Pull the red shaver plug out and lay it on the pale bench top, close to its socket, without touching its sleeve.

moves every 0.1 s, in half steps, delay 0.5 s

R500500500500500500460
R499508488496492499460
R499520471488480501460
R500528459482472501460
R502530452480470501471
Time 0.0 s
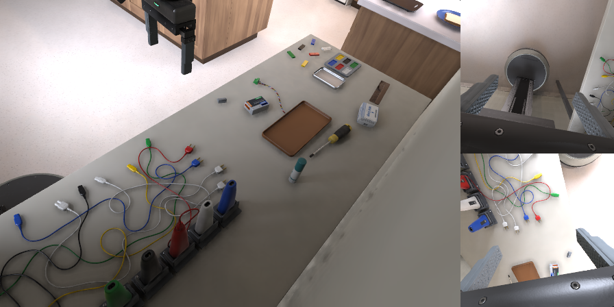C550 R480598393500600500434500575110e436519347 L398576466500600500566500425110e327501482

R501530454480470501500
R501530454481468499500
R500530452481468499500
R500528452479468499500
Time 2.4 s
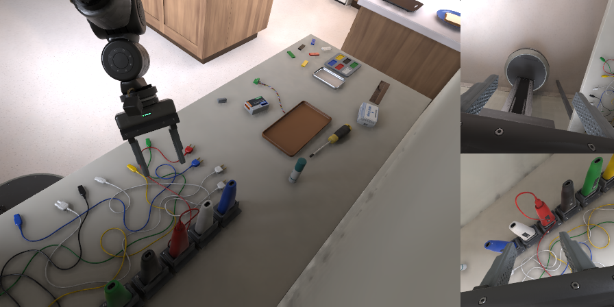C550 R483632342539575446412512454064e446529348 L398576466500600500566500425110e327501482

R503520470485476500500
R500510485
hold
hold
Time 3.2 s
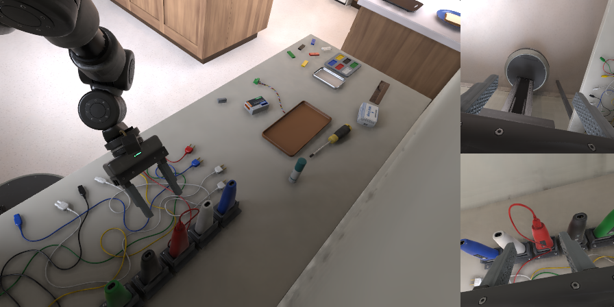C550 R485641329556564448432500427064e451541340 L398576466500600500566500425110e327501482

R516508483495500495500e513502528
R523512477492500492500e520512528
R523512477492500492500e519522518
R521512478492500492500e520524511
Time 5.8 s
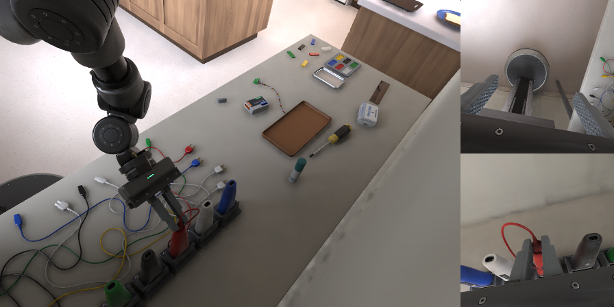C550 R494646320562554442432500427014e457548345 L398576466500600500566500425110e327501482

R499494498
hold
hold
hold
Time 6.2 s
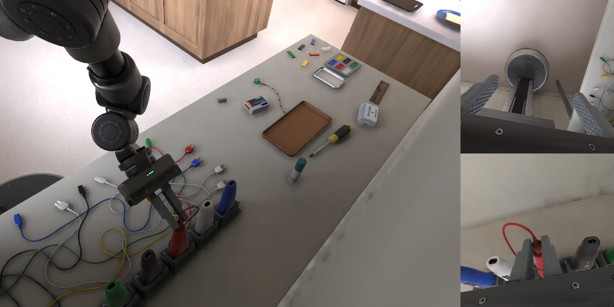C550 R494642320562553442432500427014e455545345 L398576466500600500566500425110e327501482

hold
R491500506503490512500
R483502513504482524500
R475502517508478529500
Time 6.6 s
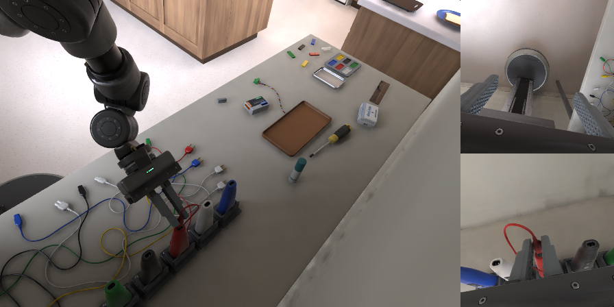C550 R494641320562553442432500427014e454544344 L398576466500600500566500425110e327501482

R475504517508478529500
R478506518508478529500
R478510520508478529500
R480510520508478529500
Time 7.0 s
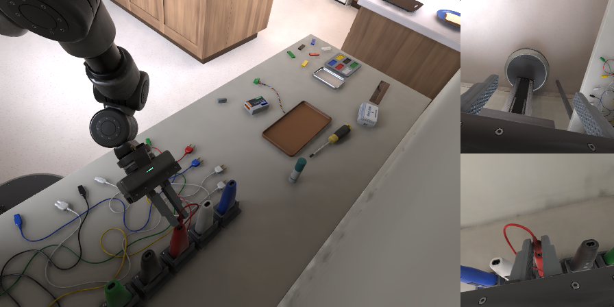C550 R493641321562557445435497424014e450541337 L398577467500600500566500425110e327501482

R480512518506478530500
R477512516506478530500
R478514518508478529500
R480516518508478529500
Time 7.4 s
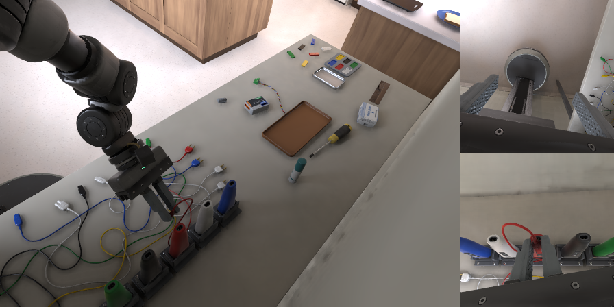C550 R488642324556571458449489415014e439538323 L397576466500600500566500425110e327501482

R478518518508478529500
R477520516508478529500
R479524516508478529500
R477528516508478529500
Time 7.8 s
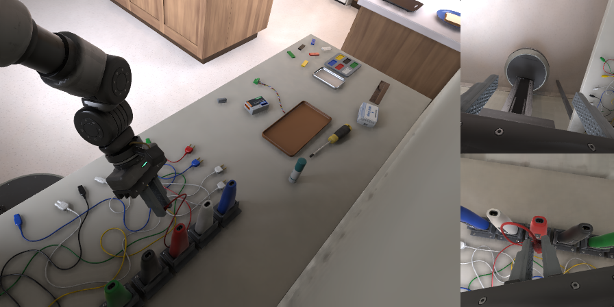C550 R484645328546583469466484407014e433537317 L398576466500600500566500425110e327501482

R477530516505478528500
R479532516505478528500
R479536516506478530500
R479542516508478529500
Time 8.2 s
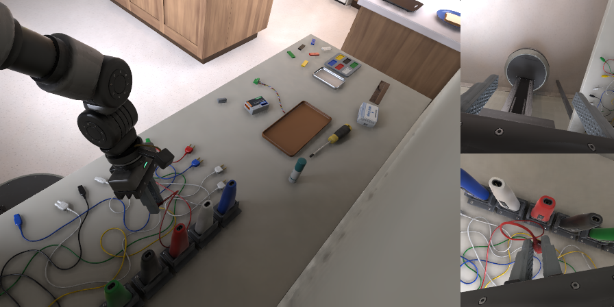C550 R479649332531593480485484403014e431538315 L398576466500600500566500425110e327501482

R479546516508480529500e534536510
R479554516508480529500
R481564515506478530500
R485578512507480525500
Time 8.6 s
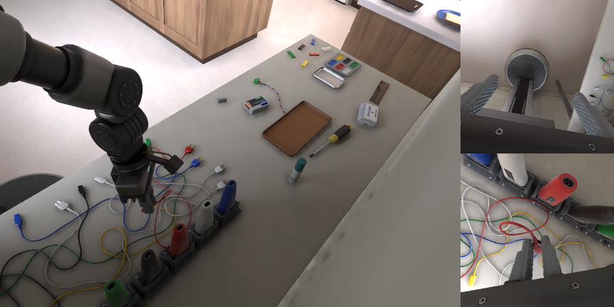C550 R475655335515598487503487401014e435543315 L398576466500600500566500425110e327501482

R487584507505484519500
R493566504503492512500
R496538501
R498518501
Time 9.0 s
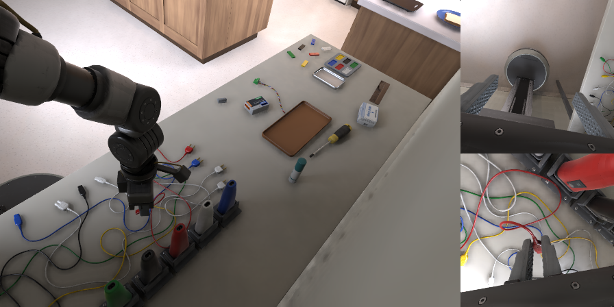C550 R471665338495600493520494402014e442552316 L398576466500600500566500425110e327501482

R499508502
R501504502
hold
hold
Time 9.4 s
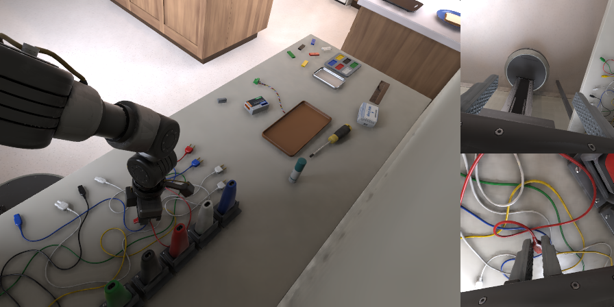C550 R469680339483598495530500404014e448566317 L398576466500600500566500425110e327501482

hold
hold
R500500500499498498518
hold
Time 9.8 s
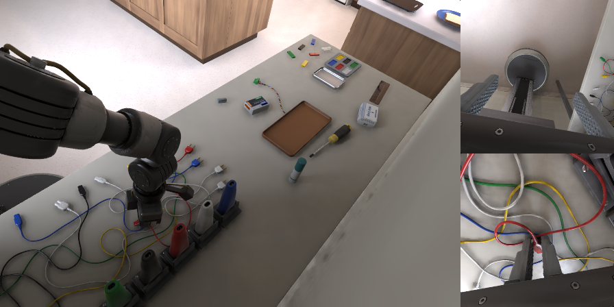C550 R468682340483598495529500404014e448567317 L398576466500600500566500425110e327501482

R500500500500500500500
hold
hold
hold
R500496500
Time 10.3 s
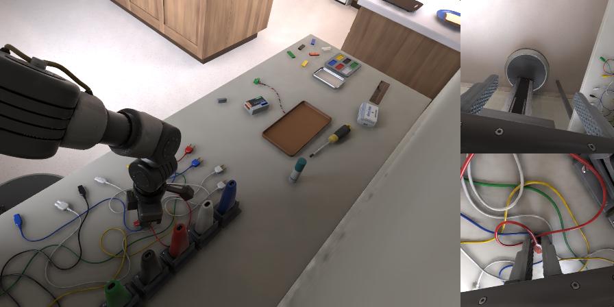C550 R469682339484599495530500405014e448567317 L398576466500600500566500425110e327501482

R500490500
R500476500
R500462500
R495442503
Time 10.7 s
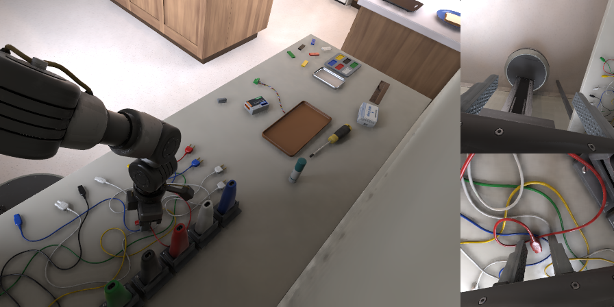C550 R469682339483598495530500405032e448567317 L398576466500600500566500425110e327501482

R488422509
R480410520
R470410526
R471430524
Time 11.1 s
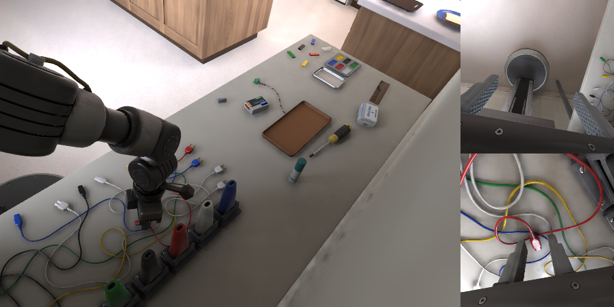C550 R469679339484599495530500405032e447563317 L398576466500600500566500425110e327501482

R483464515
R495492505
hold
hold
